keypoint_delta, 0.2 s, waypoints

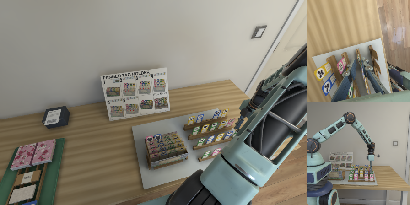R 468 666 463, 0 100 0, 25 0 -97, 20. Base. Head -15 45. Camera 783, 0 71 71, 100 0 0

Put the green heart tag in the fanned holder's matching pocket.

R500500501505500479495500517 B500500500 E500500
